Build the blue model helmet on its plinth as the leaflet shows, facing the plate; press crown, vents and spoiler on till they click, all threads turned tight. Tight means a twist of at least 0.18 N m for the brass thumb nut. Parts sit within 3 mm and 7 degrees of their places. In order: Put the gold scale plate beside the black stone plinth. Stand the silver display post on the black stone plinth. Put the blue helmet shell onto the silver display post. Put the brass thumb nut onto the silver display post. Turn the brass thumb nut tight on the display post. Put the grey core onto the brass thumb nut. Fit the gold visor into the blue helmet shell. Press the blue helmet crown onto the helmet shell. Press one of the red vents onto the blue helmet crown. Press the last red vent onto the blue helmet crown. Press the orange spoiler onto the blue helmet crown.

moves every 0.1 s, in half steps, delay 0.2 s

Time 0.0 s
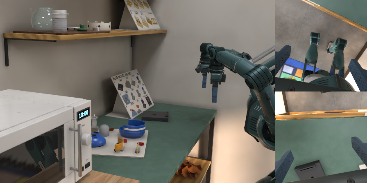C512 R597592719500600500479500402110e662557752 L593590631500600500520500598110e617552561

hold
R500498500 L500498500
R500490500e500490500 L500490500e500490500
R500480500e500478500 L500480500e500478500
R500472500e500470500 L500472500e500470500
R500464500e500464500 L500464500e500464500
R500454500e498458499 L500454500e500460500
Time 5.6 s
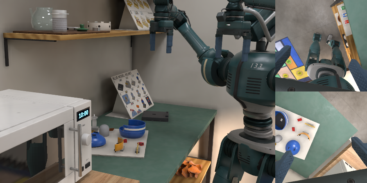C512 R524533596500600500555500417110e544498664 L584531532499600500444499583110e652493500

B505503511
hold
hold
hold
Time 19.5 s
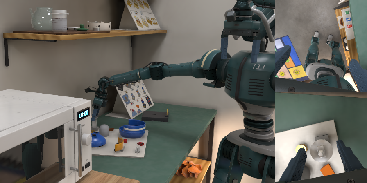C512 R440638691472596502508500600058e527565681 L586531525499600500440500580110e654493498

R500500500500500500460
R500500500500500500460
R500502500500500500460
R500502500500500500460
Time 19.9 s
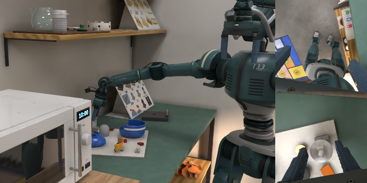C512 R440638691472596502508500600043e527565681 L586531525499600500440500580110e654493498

R500502500500500500490
R500502500500500500490
R500500500500500500490
R500482500
R502458501
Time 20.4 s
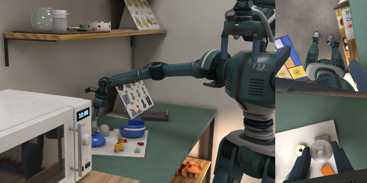C512 R440638691472596502508500600039e527565681 L586531525499600500440500580110e654493498

R510430507
R522414518
R551436545500500500500
R580472567
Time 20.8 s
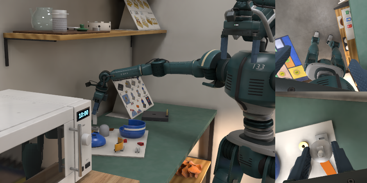C512 R442624693472596502508500600039e532559688 L586531525499600500440500580110e654493498

R592496578500500500500
R596504580e585460558
R595508577e579470547
R595510577
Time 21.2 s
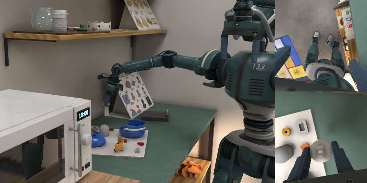C512 R461621709472596503508500600039e549549703 L586531526499600500440500580110e654493498

R594508579501502498500
R596508580
R595508577e575490521
R596508580
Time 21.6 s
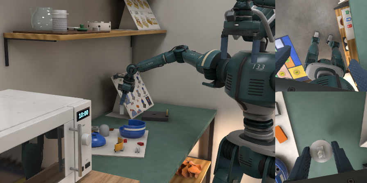C512 R482623727472596503509500600039e566543710 L586531525499600500440500580110e654493498

R596508580
R596508580
R595508577500502500500
R593508576e558520506
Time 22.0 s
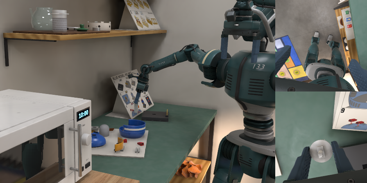C512 R504625745472596503510499600039e581543713 L586531525499600500440500580110e654493498

R590506575e552528505
R577506564500500500500e538522502
R557504546
R538504531
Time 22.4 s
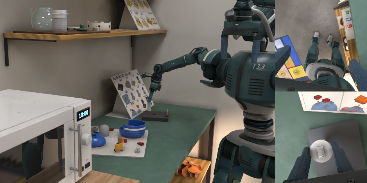C512 R523627761472596503510500599039e593548714 L586531526499600500440500580110e654493498

R518502514
R504500505
hold
hold
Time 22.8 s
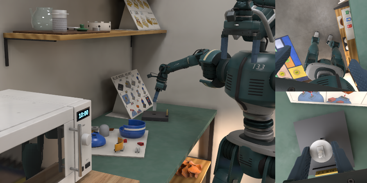C512 R528627765472596503510499599039e594549714 L586531525499600500440500580110e654493498

R499514502497500501500
R497528501
R497528501498500499500
R500518500
R501514498
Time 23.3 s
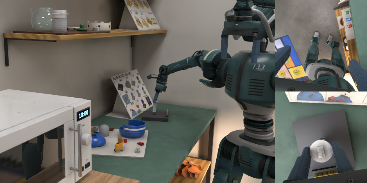C512 R528631765472596502510501599039e592552715 L586531526499600500440500580110e654493498

R500514500
R500516500
R500520500
R500520500
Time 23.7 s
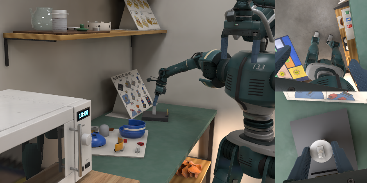C512 R528635765473596502510501599039e592555715 L586531525499600500440500580110e654493498

R500518500
R500512500
hold
hold
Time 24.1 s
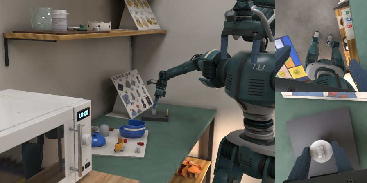C512 R528638765472596502510501599039e591557715 L586531525499600500440500580110e654493498

hold
R500506500498500499513
R500504500
hold
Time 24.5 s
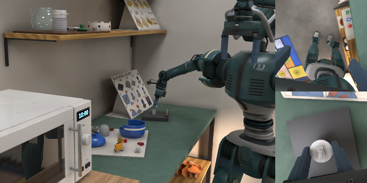C512 R528639765472596502510501599044e591557714 L586531525499600500440500580110e654493498

R500494500
R500478500
R499460497503496499500
R494448481506480497500
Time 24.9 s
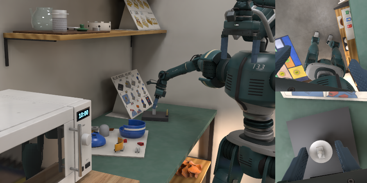C512 R527637765473596502510501599052e591556715 L586531525499600500440500580110e654493498

R487448461511460497500
R480468444514442494500e514472499
R473492431518428491500
R472504429518424491500
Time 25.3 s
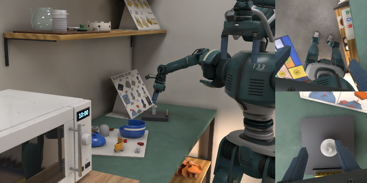C512 R525627757475597502482493598052e594547714 L586531525499600500440500580110e654493498

R471504426515422492500
R471504426514422491500
R471504426514422491500e484496501
R471504426514422491500
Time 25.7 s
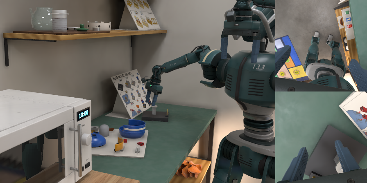C512 R519628741481598502429485569052e593543714 L586531525499600500440500580110e654493498

R470502428511422492500
R473504427511422492500
R473504427509422491500e469502499
R471502426507422490500e469508499
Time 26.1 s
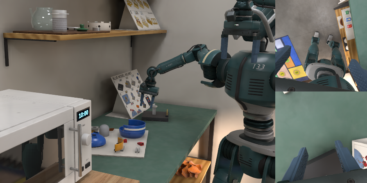C512 R512629724486599501402486514052e587542714 L586531525499600500440500580110e654493498

R470502428506422492500
R471504426506422494500
R473504427506422494500
R471502426505422491500
